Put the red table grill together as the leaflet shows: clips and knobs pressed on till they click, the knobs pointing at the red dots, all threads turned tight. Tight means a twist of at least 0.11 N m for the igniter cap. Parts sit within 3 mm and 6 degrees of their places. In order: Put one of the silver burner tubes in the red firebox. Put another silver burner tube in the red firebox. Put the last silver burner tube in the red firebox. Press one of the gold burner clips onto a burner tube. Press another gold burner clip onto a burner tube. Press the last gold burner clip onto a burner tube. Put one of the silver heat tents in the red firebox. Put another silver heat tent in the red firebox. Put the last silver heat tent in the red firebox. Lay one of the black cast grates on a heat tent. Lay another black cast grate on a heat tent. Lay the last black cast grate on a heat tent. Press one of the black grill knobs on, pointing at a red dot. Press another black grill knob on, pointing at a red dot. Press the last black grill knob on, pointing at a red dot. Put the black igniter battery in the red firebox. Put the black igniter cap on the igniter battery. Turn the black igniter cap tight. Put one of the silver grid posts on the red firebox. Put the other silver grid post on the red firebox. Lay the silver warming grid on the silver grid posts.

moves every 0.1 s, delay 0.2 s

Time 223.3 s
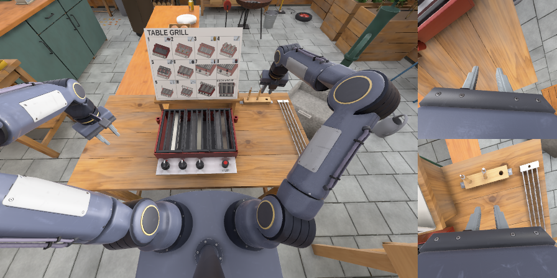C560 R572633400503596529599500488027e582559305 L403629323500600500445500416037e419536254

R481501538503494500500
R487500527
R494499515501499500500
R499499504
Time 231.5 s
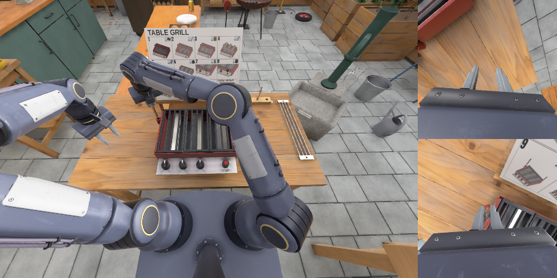C560 R435625367482594529586500552011e513568310 L403629323500600500446500416037e420536254

R501511499
R502511498
R502512499
R501512499
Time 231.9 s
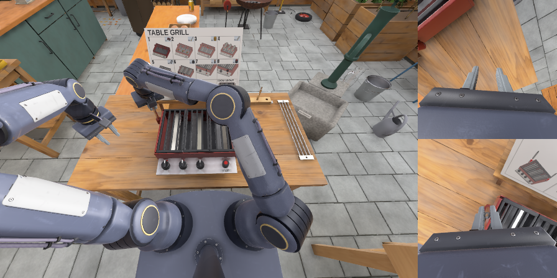C560 R435631367483595528586500552011e513570312 L403629323500600500446500416037e420536254

R501510499
R501506499
hold
hold
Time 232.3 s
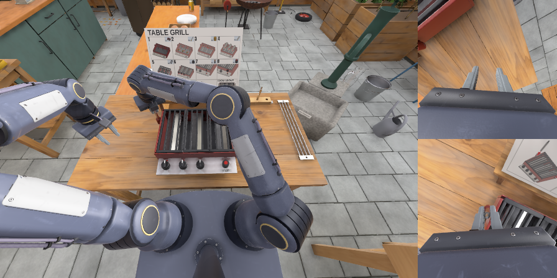C560 R435636367483595528586500552011e513571312 L403629323500600500446500416037e420536254

R501502499500500500516
hold
hold
hold
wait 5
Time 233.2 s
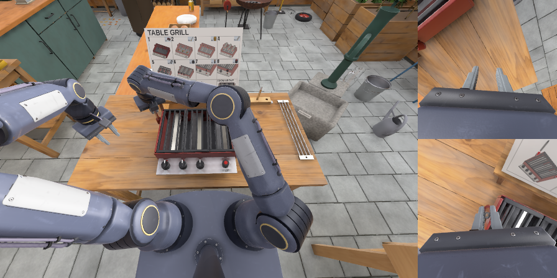C560 R435636367483594528586500552012e513571313 L403629323500600500446500416037e420536255

hold
R501490499
R501477499
R508467497
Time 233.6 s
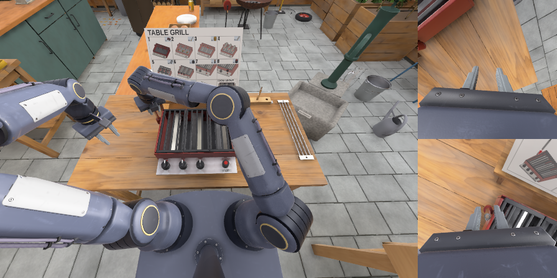C560 R435636367484595528586500552027e513571313 L403629323500600500446500416037e420536254

R521466494e521481497
R538472491500501500500e538473497
R553484487500503500500e551467494
R561494485500505500500e555468489
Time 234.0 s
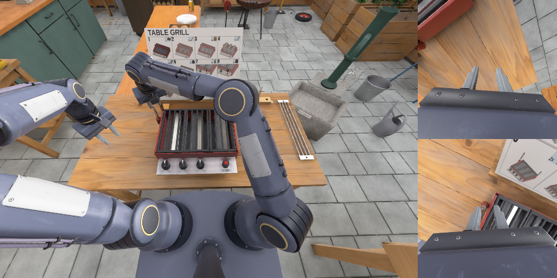C560 R441623366483594528586500552027e517565311 L403629323500600500446500416037e420536254

R565498484500506500500
R565500485500506500500
R564500488499507500500
R566500493499507500500
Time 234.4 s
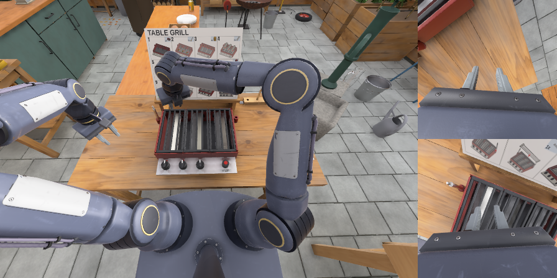C560 R467621360485594530589500545027e540551306 L403629323500600500445500416037e420536255

R565501499500507500500
R565503506500507499500
R563504513500506499500
R560505521500506500500
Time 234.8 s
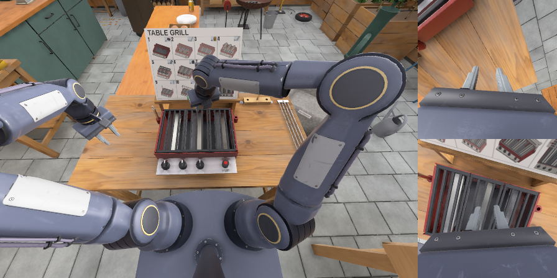C560 R495621358488594532594500535027e560543295 L403629323500600500446500416037e420536255

R558506528500507500500e522506499
R554506533500507500500
R552507537500507500500
R549507541500507500500
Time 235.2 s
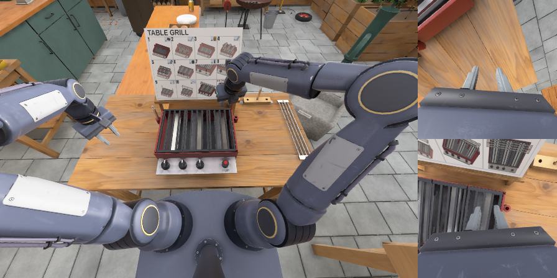C560 R521624369491594533597500526027e571543291 L403629323500600500446500416037e420536255

R547508544500507499500
R544508544501506499500
R545507546501507500500
R546507546501507500500
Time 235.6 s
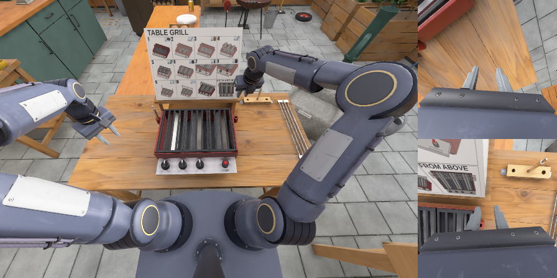C560 R542627387495594533599500516027e576549298 L403629323500600500446500416037e420536255

R545508546501507500500
R543508545501506500500
R539506540501504500500
R534505534501503500500
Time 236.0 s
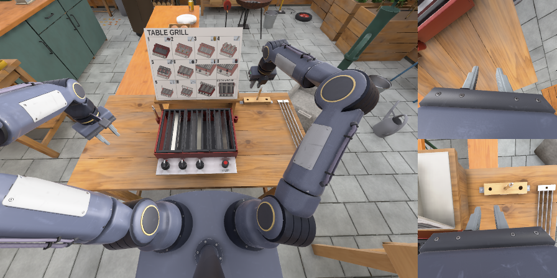C560 R562631407498594533600500506027e578561310 L403629323500600500446500416037e419536254

R526504527501502499500
R517502518
R506500507
R501499500
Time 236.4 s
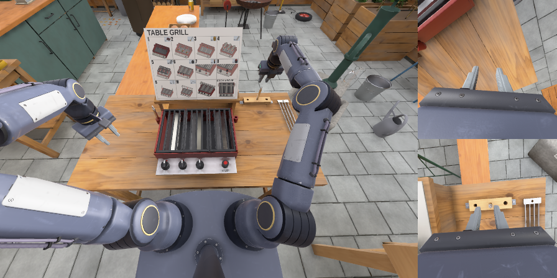C560 R575634421499594534600500502027e575577322 L403629323500600500446500416037e419536254

hold
hold
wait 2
R498499499
hold
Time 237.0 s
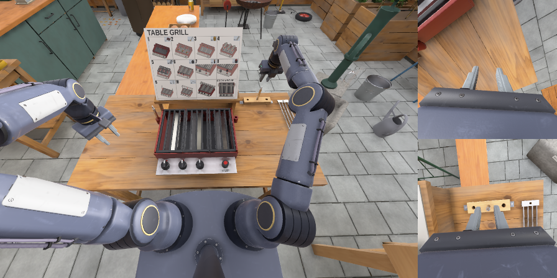C560 R576634422500594534600500502027e574580324 L403629323500600500446500416037e419536254

hold
hold
R501513498
R502527498
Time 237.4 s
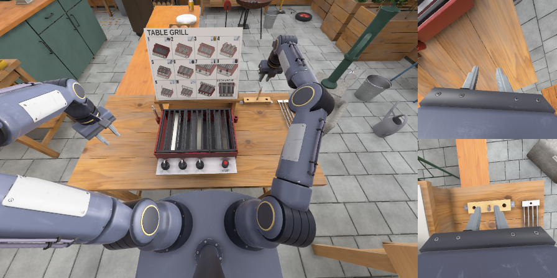C560 R576634422500594534600500502027e574580324 L403629323500600500446500416037e420536254

R503535499
R501536499
R500532499
R500522499e506511502
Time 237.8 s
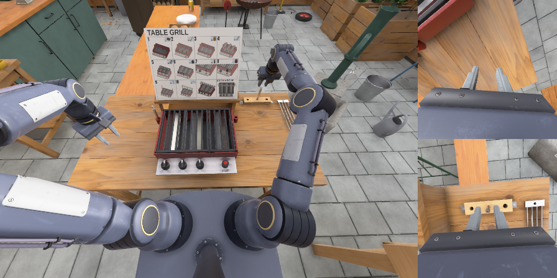C560 R576643422500594534600500502027e576582324 L403629323500600500446500416037e419536254

R500510499e505508501
R500502498e501503501
Re499501501
hold
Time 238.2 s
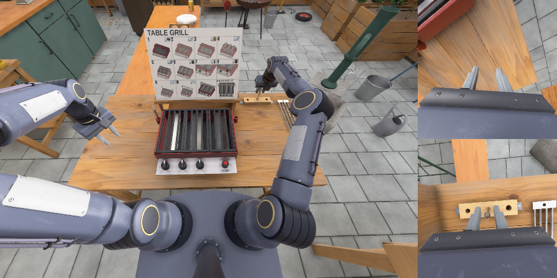C560 R576654422500594534600500502027e578586325 L403629323500600500446500416037e419536254

R500499499500500501473
hold
hold
hold
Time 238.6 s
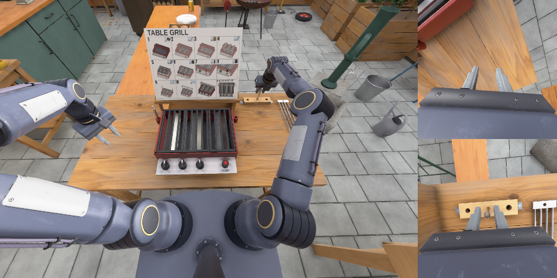C560 R576654422499594534600500502027e579586325 L403629323500600500446500416037e419536254

hold
hold
R500497499
R500487499
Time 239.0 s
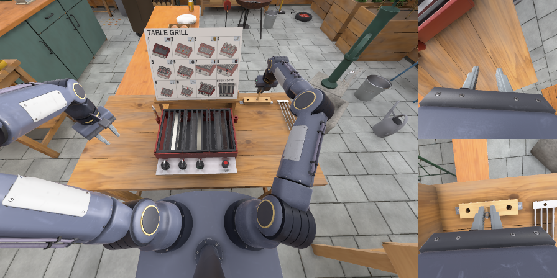C560 R576654422499594534600500502011e579586325 L403629323500600500446500416037e419536254

R497475496
R487471483
R476474468
R468476457
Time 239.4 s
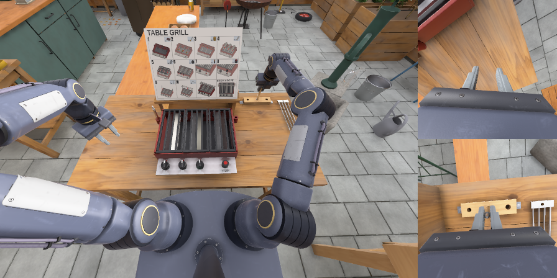C560 R576649422499594534600500502011e578584324 L403629323500600500446500416037e419536254

R464479453500500500500
R463480452
R462480451
R463481451
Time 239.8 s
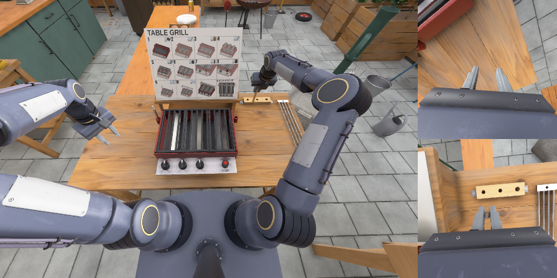C560 R563639406499594535600500502011e579563311 L403629323500600500446500416037e419536254

R463481452
R465482454
R469484459
R474487467
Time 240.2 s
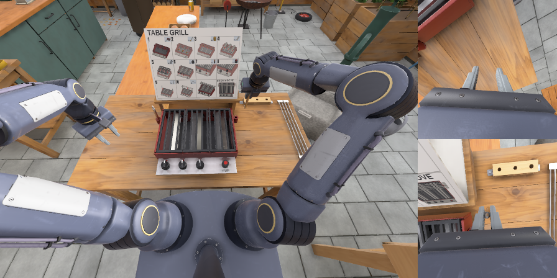C560 R547631385499594535600500502011e576548296 L403629323500600500446500416037e420536254

R480490475
R489494486
hold
hold
